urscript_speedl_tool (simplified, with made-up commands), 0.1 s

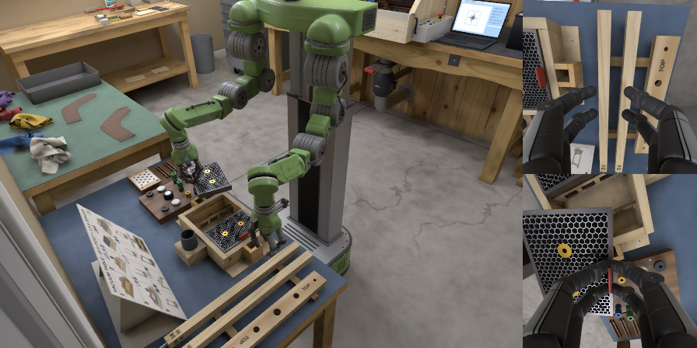R -314 821 1103, 7 100 5, -92 8 -38, 0, tips 19 -6 146, 18 7 146, -18 7 145, -18 -6 145. L -33 843 766, 0 100 0, 66 0 -75, 36, tips 18 26 146, 18 -26 146, -18 -25 147, -18 26 147. Base. Camera 1663, -4 60 80, 100 6 0

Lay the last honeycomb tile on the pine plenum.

right: speedl(in_tool([0.017, -0.012, 0.002, 0.04, 0.05, 0.74]), a=5)
right: rq_move(255)
right: set_thumb([0.000, 0.000, 0.000])
right: set_index([0.000, 0.000, 0.000])
right: set_middle([0.000, 0.000, 0.000])
right: set_ring([0.000, 0.000, 0.000])
left: speedl(in_tool([0.000, 0.000, 0.000, 0.00, 0.00, 0.00]), a=5)
left: rq_move(183)
left: set_thumb([0.000, 0.000, 0.000])
left: set_index([0.000, 0.000, 0.000])
left: set_middle([0.000, 0.000, 0.000])
left: set_ring([0.000, 0.000, 0.000])
set_base([0.000, 0.000, 0.00])
